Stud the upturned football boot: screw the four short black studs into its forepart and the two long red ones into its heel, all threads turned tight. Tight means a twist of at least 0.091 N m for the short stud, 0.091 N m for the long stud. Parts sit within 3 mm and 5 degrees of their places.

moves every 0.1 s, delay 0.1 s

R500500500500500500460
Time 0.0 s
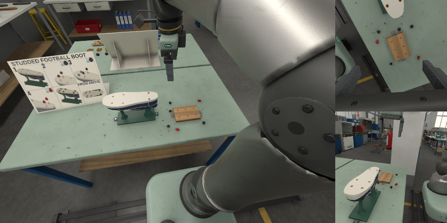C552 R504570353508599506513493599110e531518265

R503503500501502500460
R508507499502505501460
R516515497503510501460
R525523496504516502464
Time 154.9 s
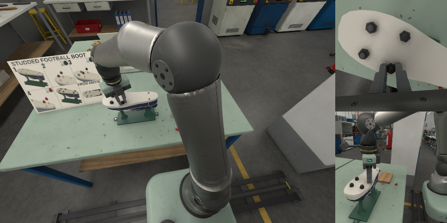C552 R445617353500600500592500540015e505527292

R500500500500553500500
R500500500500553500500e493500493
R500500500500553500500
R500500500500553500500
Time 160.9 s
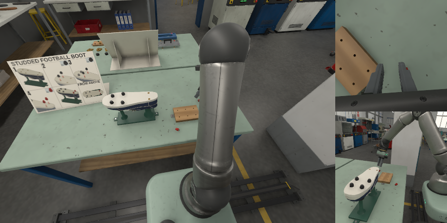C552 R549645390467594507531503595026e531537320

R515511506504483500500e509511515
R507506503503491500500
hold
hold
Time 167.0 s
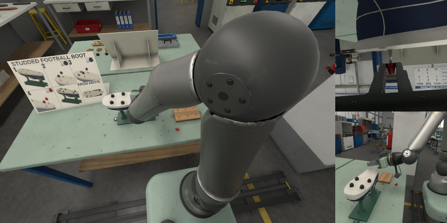C552 R475610372503534594400500503017e518521279

R499510500
R499507500
R500505499
R500504500
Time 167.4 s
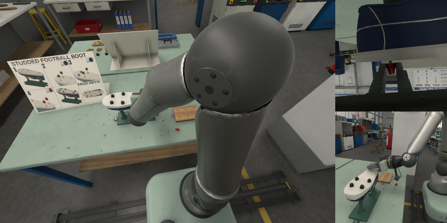C552 R475614371502535594400500502017e516521281

hold
R500501500
hold
hold
R500501500500500500510
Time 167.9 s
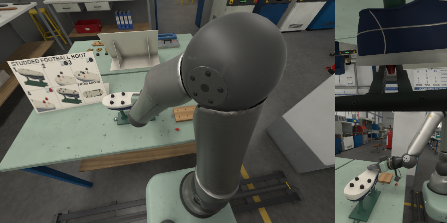C552 R475614371502535594400500502017e516522282

R500500500499500500500
R500500500496500500500
R501498499493500500500
R501498498486500499500
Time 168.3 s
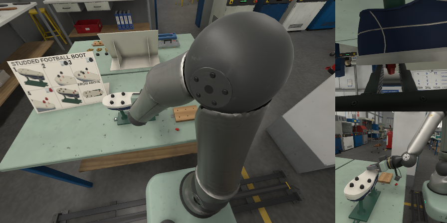C552 R475614371502540592400500502027e517521280

R501499498481500499500
R500499499479499499500
R500500499478498498500
R499499499477497498500
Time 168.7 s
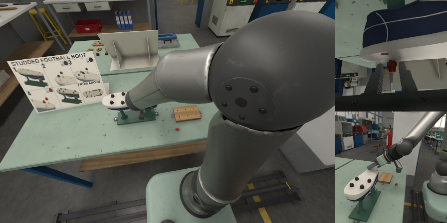C552 R475614371502566575400503501027e523519274

R500500499477497498500
R500501500478497498500
R500503500476495497500
R499503499472493497500
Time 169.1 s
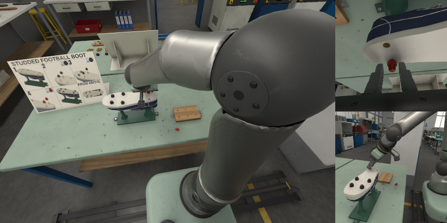C552 R475614371502587549400506494027e522520278

R499503499471489497500
R499503499472485497500
R499504499477483498500
R499504499483482499500
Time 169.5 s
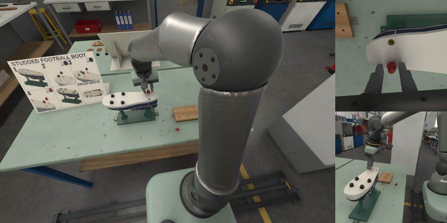C552 R475615370500599511404503472027e519524292

R500503499489483499500e504508523
R500502500494485499500e515506521
R501501500498491500500e517504515
R500500500500496500500
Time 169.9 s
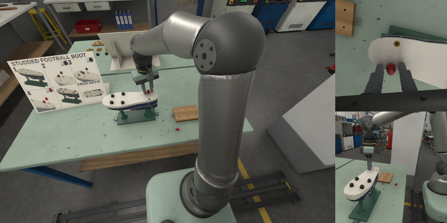C552 R475616370500600500412500452027e524526301

R500500500500499500500
R500500500
R501500500500500500473
hold
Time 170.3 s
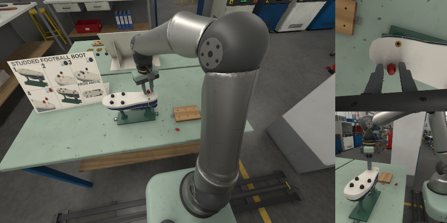C552 R475616370500600500413500451015e524526301

hold
hold
hold
R500500500500508500500
R500500500500519500500
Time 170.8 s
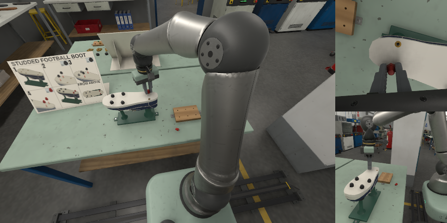C552 R475616370500600500410500455015e524526301

R500500500500533500500
R500500500500546500500
R500500500500552500500
R500500500500554500500
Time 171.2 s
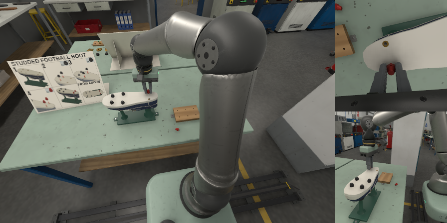C552 R475616370500600500401500517015e522526300

R500500500500555500500
R500500500500555500500
R500500500500554500500
R500500500500554500500
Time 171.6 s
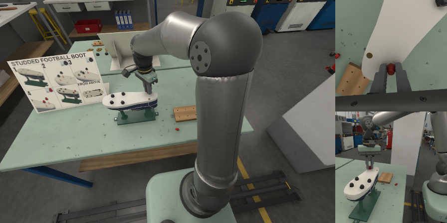C552 R475616370500600500455500589015e520526298

R501500500500555500500
R501500500500555500500
R501500500499555500500
R501500500500555500500
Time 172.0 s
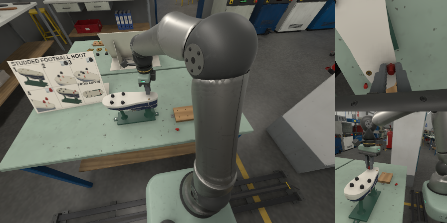C552 R475616370500600500527500596015e518525297

R501500500500554500500
R501500500500554500500
R500500500500555500500
R500500500500555500500
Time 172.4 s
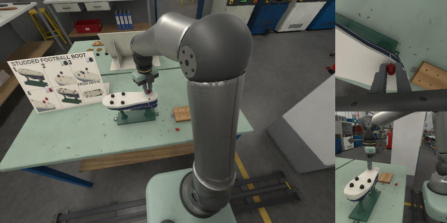C552 R475616370500600501589500545015e515525296

R500500500500555500500
R500500500500555500500
R500500500500554500500
R500501500500554500500
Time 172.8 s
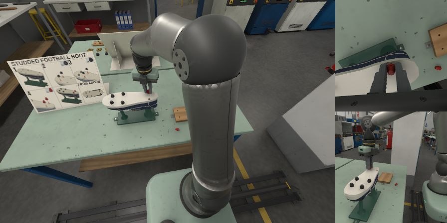C552 R475616370500600500589500455015e513525295

R500501500500555500500
R500501500500555500500
R500501500500554500500
R500501500500554500500
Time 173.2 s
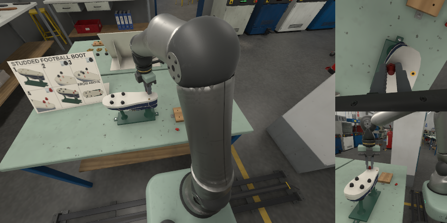C552 R475616370501600500537500407015e511526294

R500501500500555500500
R500501500500555500500
R500501500500555500500
R500501500501555500500
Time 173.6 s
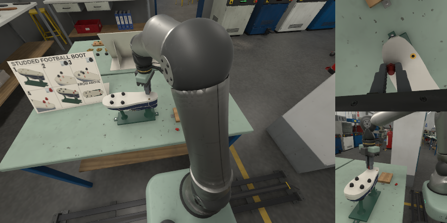C552 R475616370500600499455499411015e508526293

R500501500501548500500
R500501500500538500500
R500501500500524500500
R500501500500510500500
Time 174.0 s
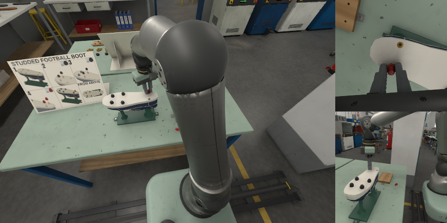C552 R475616370500600500414500450015e507526292

hold
R500501500500500500500
R500501500500500500510
hold
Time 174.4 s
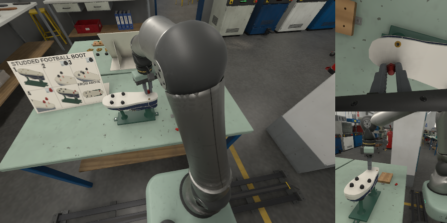C552 R475616370500600500412500452016e507526292

hold
hold
hold
R500499500500492500500
R500499500500481500500
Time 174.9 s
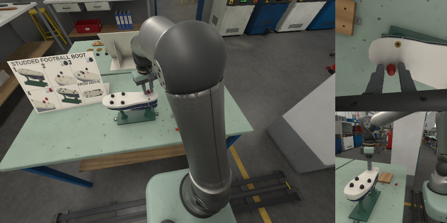C552 R475616370500600500415500448025e507526292

R500500501500467500500
R500500501500454500500
R500500500500448500500
R500500500500446500500
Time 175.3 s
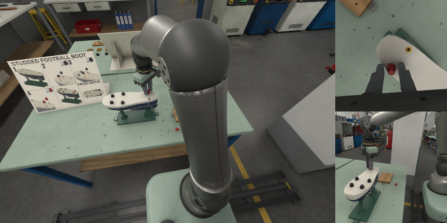C552 R475616370500600500462500407025e509526293

R500500500500445500500
R500500500500445500500
R501500500500446500500
R500500500500446500500
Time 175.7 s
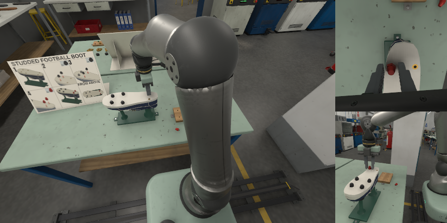C552 R475616370500600500543500410025e511526294

R500500500500445500500
R500500500500445500500
R500500500500446500500
R500500500500445500500
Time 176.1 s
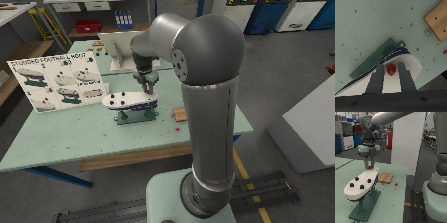C552 R475616370500600501596500471025e514525295

R500500500500445500500
R500500500500446500500
R500500500500446500500
R500500500500445499500
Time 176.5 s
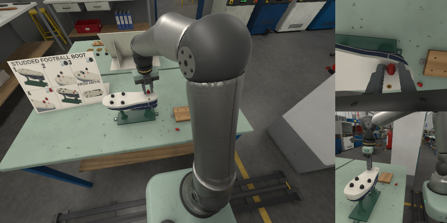C552 R475616370499600500586500552025e516525296

R500500500500445499500
R500500500500446500500
R501500500500446500500
R500500500500445500500
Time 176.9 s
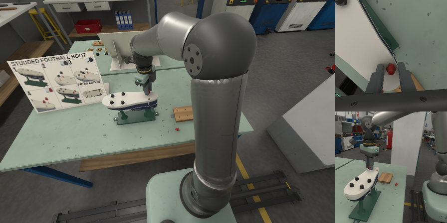C552 R475616370500600500519500598025e518526297

R500500500500445500500
R500500500500445500500
R500500500500445500500
R500500500500446500500e502501502
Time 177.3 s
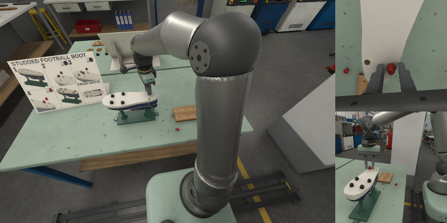C552 R475616370500600500440500580025e521526299

R500500500500446500500
R499500500500445500500
R500501500500445500500
R500500500500446500500
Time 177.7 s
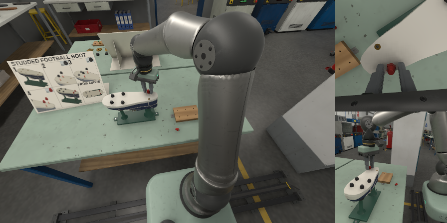C552 R475616370500600500400500509025e522526300

R500500500500452500500
R500500500500461500500
R500500500500475500500
hold
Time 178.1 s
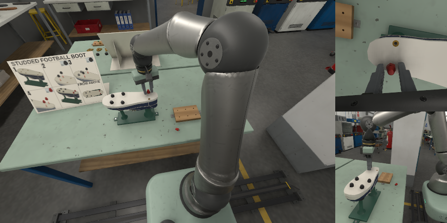C552 R475616370500600500412500453025e524526301

hold
R500500500500500500475
hold
hold
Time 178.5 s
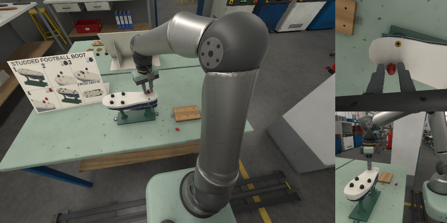C552 R475616370500600500413500451015e525526302

hold
hold
R500500500500508500500
R500500500500519500500
R500500500500532500500
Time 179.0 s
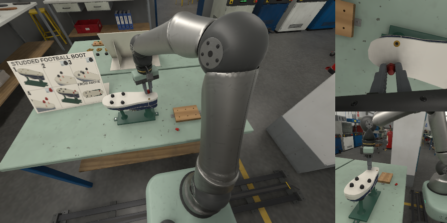C552 R475616370500600500407500464015e524526301

R500500500500545500500
R500500500500553500500
R500500500500555500500
R500500500500554500500
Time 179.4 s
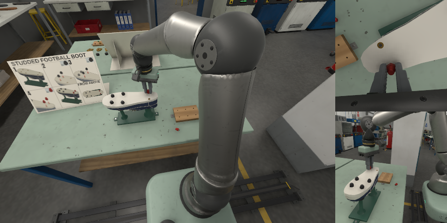C552 R475616370500600500407500537015e522526300

R500500500500554500500
R500500500500555500500
R500500500500555500500
R500500500500555500500
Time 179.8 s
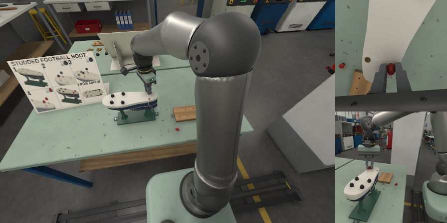C552 R475616370500600500465500594015e519526298

R500500500500555500500
R500500500500554500500
R500500500500554500500
R500500500500555500500
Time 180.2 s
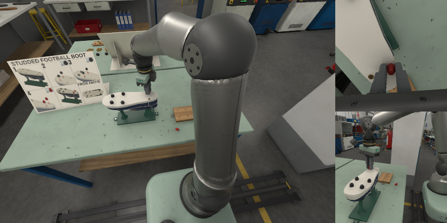C552 R475616370500600500546500589015e517525297

R500500500500555500500
R500500500500555500500
R500500500500554500500
R500500500500554500500
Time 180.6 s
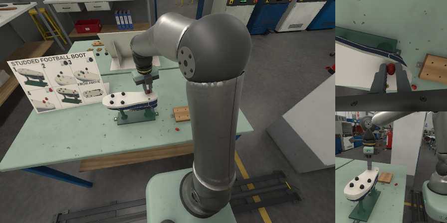C552 R475616370500600500597500526015e515525296

R500501500500555500500
R500501500500555500500
R500501500500554500500
R500501500500554500500
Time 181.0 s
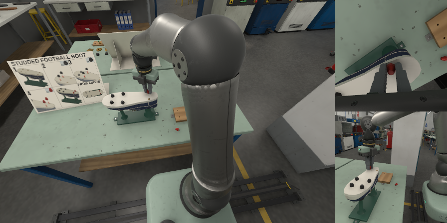C552 R475616370500600500584500446015e513526295

R500501500500555500500
R500501500500555500500
R500501500500555500500
R500501500500555500500
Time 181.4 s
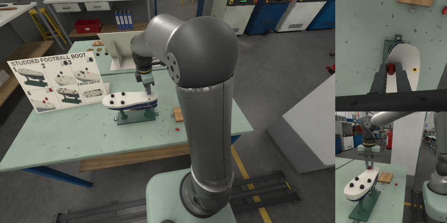C552 R475616370500600500516500401015e510526294

R500501500500555500500
R500501500500555500500
R500501500500554500500
R500501500500548500500
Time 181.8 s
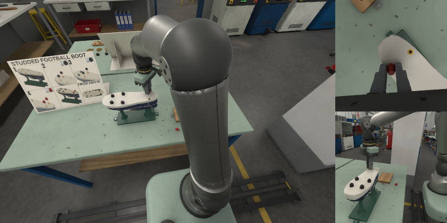C552 R475616370500600500438500422015e508526292

R500501500500539500500
R500501500500524500500
R500501500500510500500
hold
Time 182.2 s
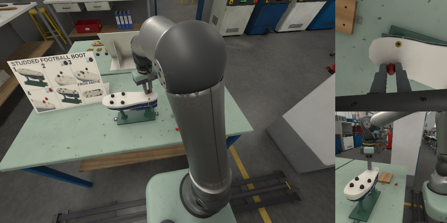C552 R475616370500600500412500452015e507526292

hold
R500501500500499500510
hold
hold
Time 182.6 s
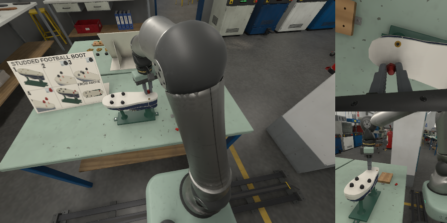C552 R475617370500600500412500452025e507526292

hold
R501499500500497500500
R500499500500487500500
R500499500500475500500
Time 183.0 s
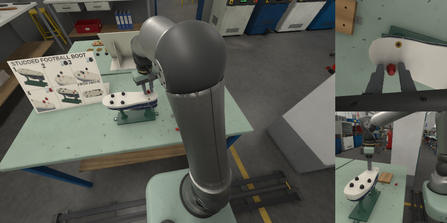C552 R475616370500600500417500444025e507526292

R500500500500461500500
R500500500500450500500
R500500500500446500500
R500500500500445500500
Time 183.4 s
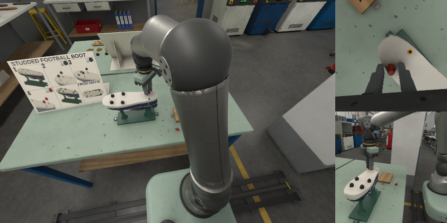C552 R475616370500600500482500402025e509526293

R500500500500445500500
R500500500500445500500
R500500500500445500500
R500500500500446500500
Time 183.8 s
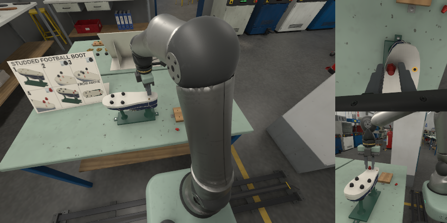C552 R475616370500600500553500415025e512526294

R500500500500446500500
R500500500500445500500
R500500500500445500500
R500500500499446500500
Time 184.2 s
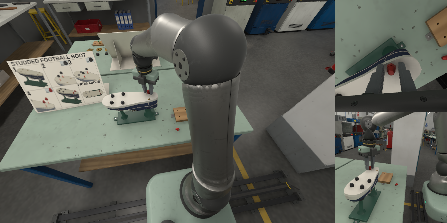C552 R475616370500600501598500482025e514525295

R500500500499446500500
R500500500500445500500
R500500500500445500500
R500500500500445500500
